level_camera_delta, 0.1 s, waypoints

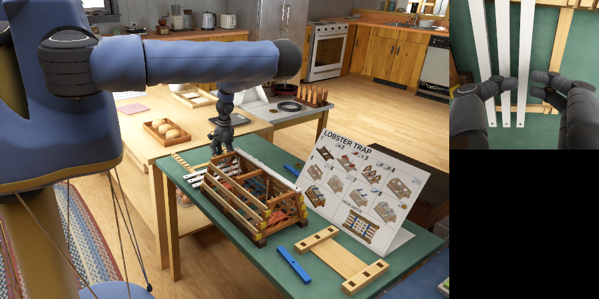R 3 754 1377, -1 100 2, -55 -2 83, 20, tips 0 -22 159, 15 20 160, -15 20 160. Camera 1575, 1 45 89, 100 -1 0

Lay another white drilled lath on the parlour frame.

R501505501500499500501t500499500i500499500m500499500
